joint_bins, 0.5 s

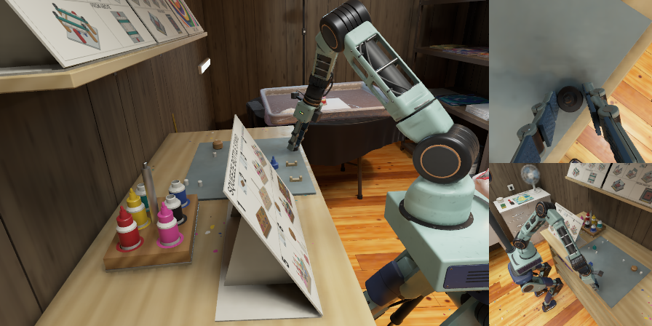R joints 40 40 -44 96 58 48 -73, 281 -553 885, 30 -23 -93, -62 -79 0, 36. Torso joints 277. Base. Camera 432 651 1342, 4 -92 -40, -100 -1 -7

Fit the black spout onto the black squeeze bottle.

123 122 124 129 122 131 135 54 128 128 128 128
